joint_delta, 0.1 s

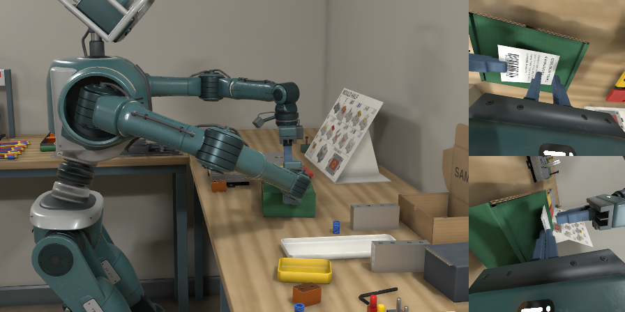R joints 76 32 -105 76 8 36 154, 538 9 939, 13 97 -20, 2 20 98, 0. L joints 87 23 -87 76 85 -89 46, 550 100 962, 5 0 -100, 13 99 0, 22. Torso joints 407. Base. Camera 207 -1697 1386, 10 97 -21, 99 -10 0

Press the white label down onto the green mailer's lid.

R504502499503500499503500 L491487473494499532509500 T497 B500500500
